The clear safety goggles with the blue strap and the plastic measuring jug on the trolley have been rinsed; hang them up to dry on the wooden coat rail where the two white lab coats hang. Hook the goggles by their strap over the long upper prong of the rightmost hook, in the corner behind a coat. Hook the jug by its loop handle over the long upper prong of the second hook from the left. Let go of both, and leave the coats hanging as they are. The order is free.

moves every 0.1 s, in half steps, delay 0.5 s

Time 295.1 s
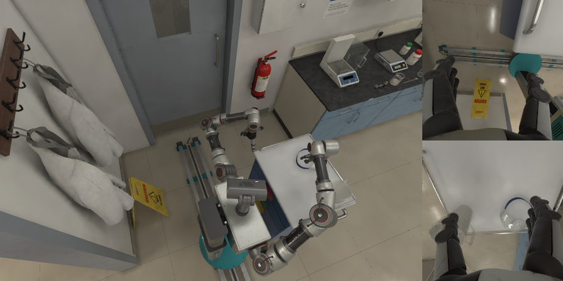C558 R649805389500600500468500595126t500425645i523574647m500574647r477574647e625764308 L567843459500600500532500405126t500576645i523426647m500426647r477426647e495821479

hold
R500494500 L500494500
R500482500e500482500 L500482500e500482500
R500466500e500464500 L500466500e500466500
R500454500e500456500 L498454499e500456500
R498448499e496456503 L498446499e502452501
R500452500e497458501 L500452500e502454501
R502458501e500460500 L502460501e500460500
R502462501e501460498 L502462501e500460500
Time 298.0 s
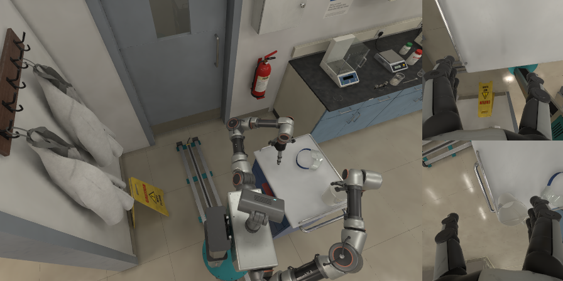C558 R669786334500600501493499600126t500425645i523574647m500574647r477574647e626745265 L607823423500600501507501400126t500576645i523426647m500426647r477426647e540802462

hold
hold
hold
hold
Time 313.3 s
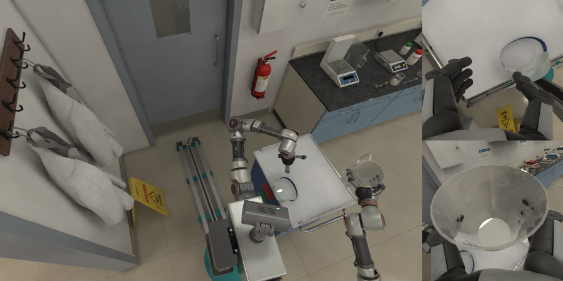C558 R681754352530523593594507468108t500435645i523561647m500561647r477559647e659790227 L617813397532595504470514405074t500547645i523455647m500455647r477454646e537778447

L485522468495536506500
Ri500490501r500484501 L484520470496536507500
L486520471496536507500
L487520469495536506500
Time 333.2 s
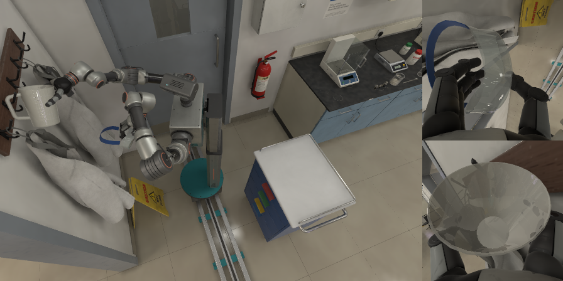C558 R315684416450496414416527548114t500431644i523563646m500562647r477560647e375744522 L393744409448580470581557511036t500532644i523471646m500479646r477470646e443704346

Ri500500501
Ri500497501r500501500
Ri500496501
Ri500496501
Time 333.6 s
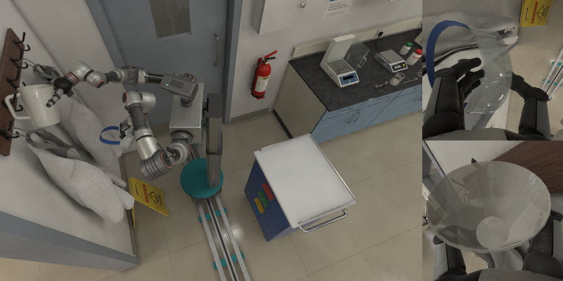C558 R315684416450496414416527548126t500424645i523576646m500574646r477573647e375744522 L393744409448580470581557511036t500532644i523471646m500479646r477470646e443704346

Ri500497500
hold
Ri500498500e501494507
Re504484515
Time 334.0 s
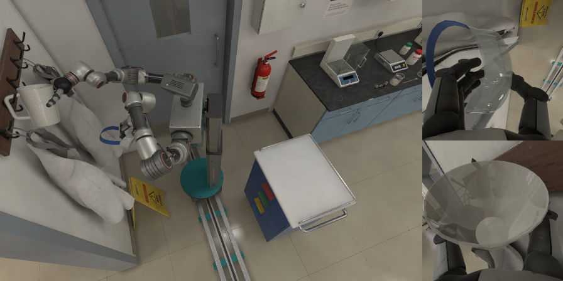C558 R315684416450496414416527548126t500424644i523579646m500574647r477574646e375744522 L393744409448580470581557511036t500532644i523471646m500479646r477470646e443704346

Ri500500501e506478519
R501500503e506478519
R506502510e501494521
R514502521e495508524
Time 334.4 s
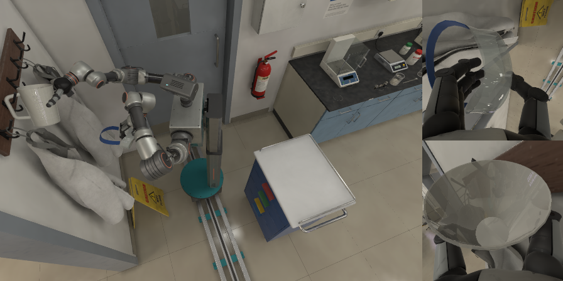C558 R315684416450496414416527548126t500424644i523574646m500574647r477574647e375744522 L393744409448580470581557511036t500532644i523471646m500479646r477470646e443704346

R521502535i500499500
R529502546
R537506556
R544510564
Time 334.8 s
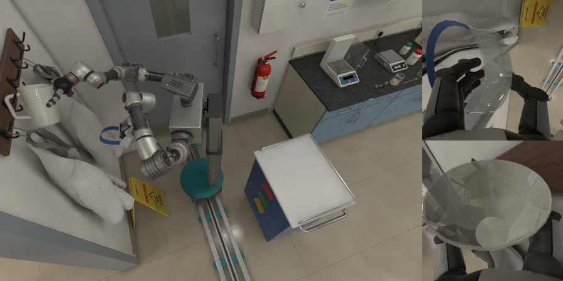C558 R315684416450496414416527548126t500424644i523575647m500574647r477574647e376740526 L393744409448580470581557511036t500532644i523471646m500479646r477470646e443704346

R553516569
R560522572e502524581 L499498497
R567534567e506530583 L495482479498496508500
R572544558500498500500 L489464459496494518500
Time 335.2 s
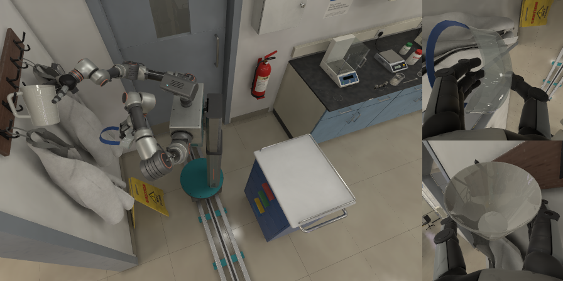C558 R320685423449496414416527548126t500424645i523574647m500574647r477574647e374743534 L393744409448580470581557511036t500532644i523471646m500479646r477470646e443704346

R572556536491494500500e493578541 L482450446496492527500e539516475
R569566514480490499500e484616510 L478440442496490531500e552512481
R563576495471488499500e485640481 L477436448493488532500e533506492
R556580481467488499500e490654453 L475436461492488534500e540498500
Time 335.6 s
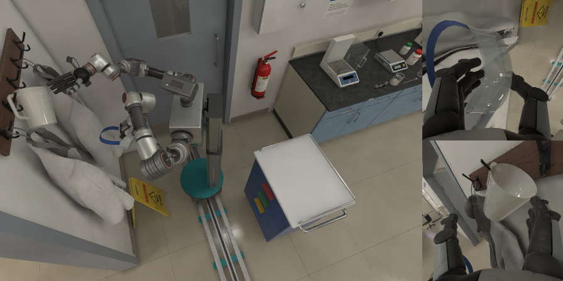C558 R331688438449496414417527548126t500424645i523574647m500574647r477574647e373749550 L393744409448580470581557511036t500532644i523471646m500479646r477470646e443704346

R551582469465488498500e503664428 L471436477492488534500e550484516
R551582461467488499500 L474436489492488534500e538478523
R552582454467488499500 L477438502493490532500r500512496
R549582451467488499500 L477438511495490533500
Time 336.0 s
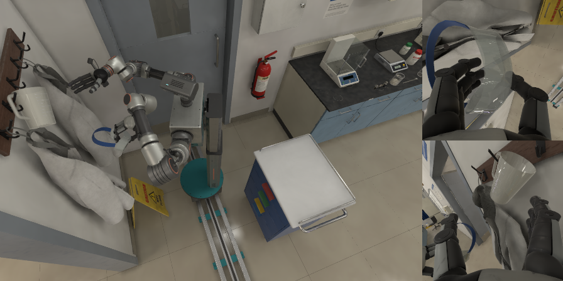C558 R346700448452489413415531543126t500424645i523574647m500574647r477574647e372766560 L390734398437569464569571514036t500532644i523471646m500479646r477470646e451708341

R549584455466488501500 L473440522495488533500e502464546
R551582461466488501500 L471440535493490532500e489460553
R551570474470488501500 L474444543494492530500e489460557
R546558485475490501500 L479454543494492526500e487464554
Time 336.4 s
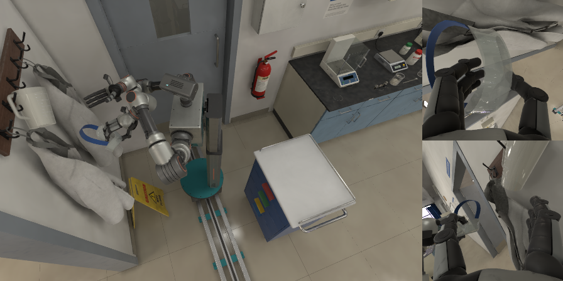C558 R358717442459468415413540527126t500424645i523574647m500574647r477574647e372800546 L384720392426550454549586515036t500532644i523471646m500479646r477470646e459706343

R537544494480494499500 L486464538496494521500e466478537
R526532497485494499500 L488476528497496514500e445492517
R513518497 L489488513498498508500e459500506
Le484502501
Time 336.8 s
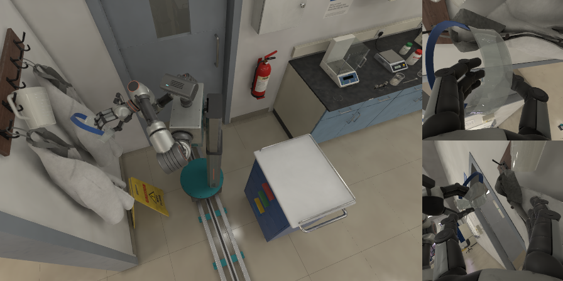C558 R370735433466448422411545509126t500424645i523574647m500574647r477574647e392836525 L377706396421529446526596514036t500533645i523471646m500479646r477470645e459698353

hold
hold
hold
hold
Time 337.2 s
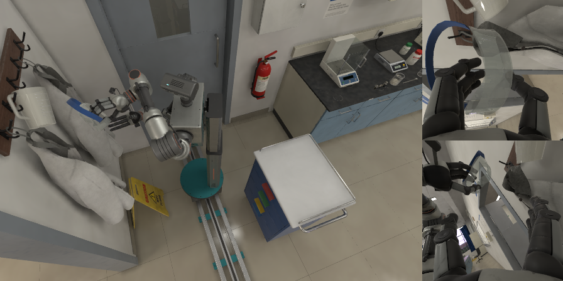C558 R378744432469436429411546497126t500424645i523574647m500574647r477574647e413852516 L374697404420515442510599512036t500533645i523471646m500479646r477470645e452693361

hold
R498502499
hold
hold
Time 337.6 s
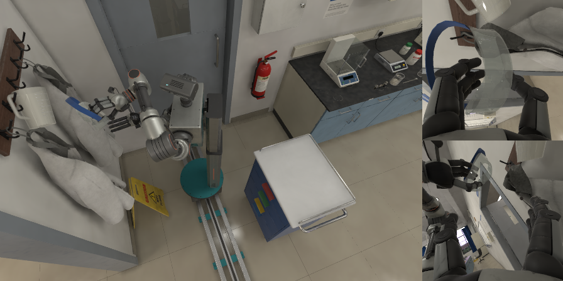C558 R379745432470436429411546496126t500424645i523574647m500574647r477574647e414852516 L373697404420514441509599512036t500533645i523471646m500479646r477470645e450693361

hold
hold
B500498498
B503492489
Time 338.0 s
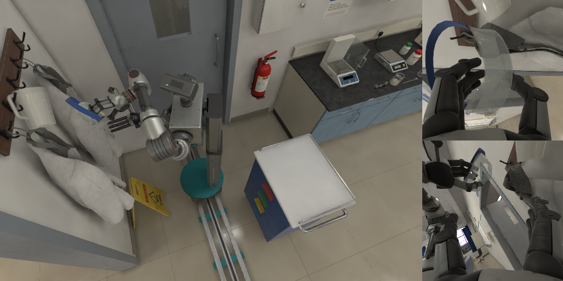C558 R378745432470436429411546496126t500424645i523574647m500574647r477574647e414852516 L373697404420514441509599512036t500533645i523471646m500479646r477470645e450693361

B507483475
B510473461
R494500513 B515465449
B520459439
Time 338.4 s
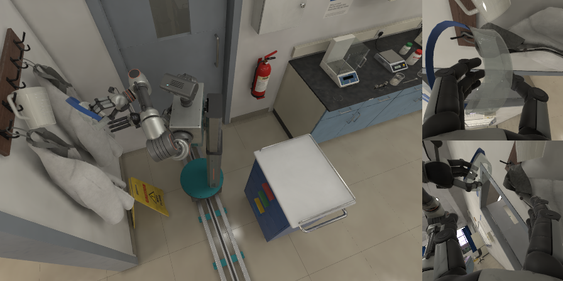C558 R379745432470436429411546496126t500424645i523574647m500574647r477574647e414852516 L373697404420514441509599512036t500533645i523471646m500479646r477470645e450693361

B523454433
B527453429
B530454427
B531457428
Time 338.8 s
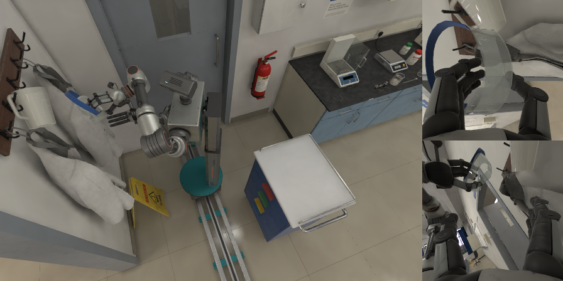C558 R374745444465436431411546502126t500424645i523574647m500574647r477574647e415852527 L367697417416514447510599511036t500533645i523471646m500479646r477470645e440693370

B533462433
B531467440
B526473449
B521481460
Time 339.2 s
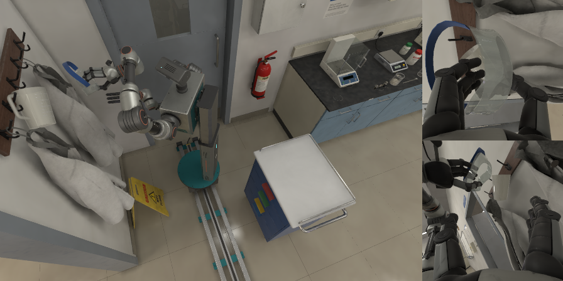C558 R362745487452436440413546520126t500424645i523574647m500574647r477574647e419852559 L350697462407514465512599509036t500533645i523471646m500479646r477470645e412693400

B515488473
B507495487
hold
L501500489
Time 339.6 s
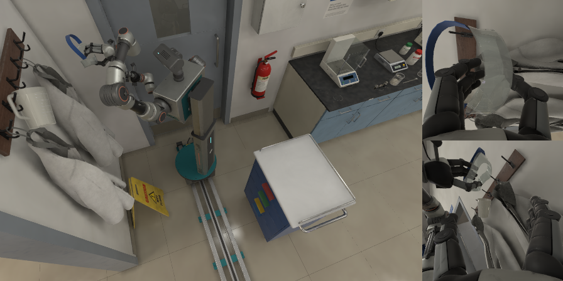C558 R355745531441436451420546537126t500424645i523574647m500574647r477574647e426852589 L337697509402514485514599506036t500533645i523471646m500479646r477470645e386693435

hold
hold
hold
Lm500511497r500511498
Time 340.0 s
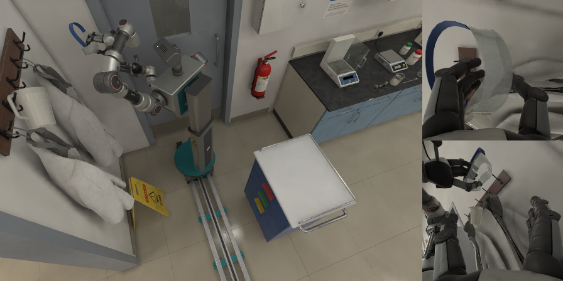C558 R354745550437436457423546544126t500424645i523574647m500574647r477574647e429852601 L335697530401514493514599504036t500533645i523471646m500479646r477470645e376693451

hold
hold
hold
L482496496
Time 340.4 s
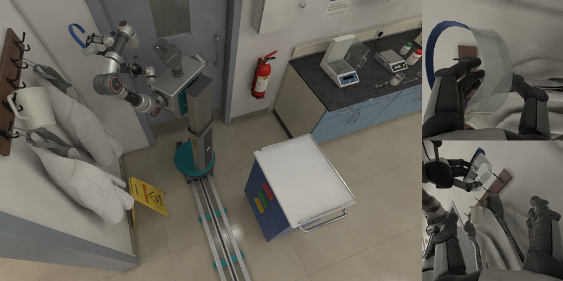C558 R354745547437436456423546544126t500424645i523574647m500574647r477574647e429852600 L335697527401514494514599505036t500533645i523471646m500479646r477470645e376693450

L458492490502500501500
L433490482
L417486474503500499500
L410484471504500500500e458534472
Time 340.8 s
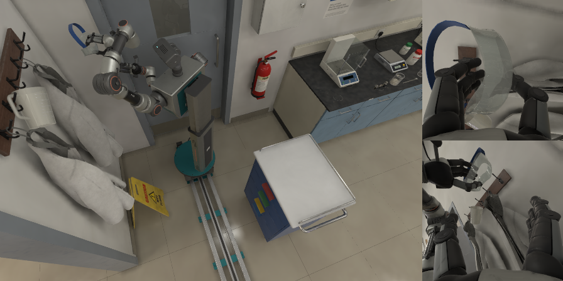C558 R354745548437436456423546544126t500424645i523574647m500574647r477574647e429852600 L335697528401514494514599505036t500533645i523471646m500479646r477470646e376693450

L411482473e458534477
L411484476504500502500e464530478
L414486475e469528482
L422486477504500502500e474526485
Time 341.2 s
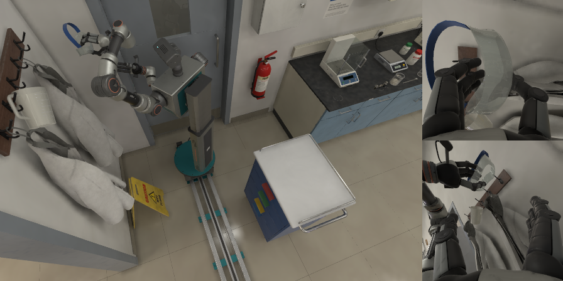C558 R354745548437436457423546544126t500424645i523574647m500574647r477574647e429852600 L327695526401514494514599506036t500533645i523471646m500479646r477470646e373696447

L430490479e477522488
L438494480502500501500e480520490
L445496484e483518494
L453502488502500501500
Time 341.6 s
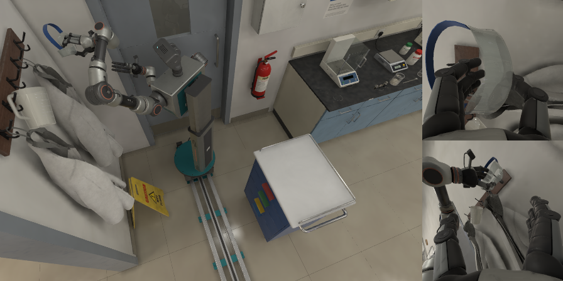C558 R354745548437436456423546544126t500424645i523574647m500574647r477574647e429852600 L306692519401515494514599508036t500533645i523471646m500479646r477470646e364702442

L457508488
L467518490
L475526492
L483530494
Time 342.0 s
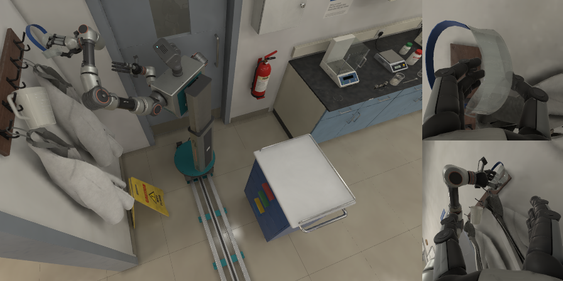C558 R354745548437436456423546544126t500424645i523574647m500574647r477574647e429852600 L290689514401514494514599510036t500533645i523471646m500479646r477470646e359707440

L487530496
L490526497
L494522499
L496518498
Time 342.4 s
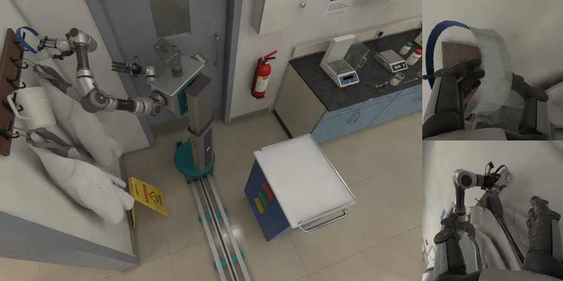C558 R354745548437436456423546544126t500424645i523574647m500574647r477574647e429852600 L281691511401514494514598511036t500533645i523471646m500479646r477470646e356711438

L496514498e489512495
Le491510496
hold
Lt500482496i500514497m500514496r500515497
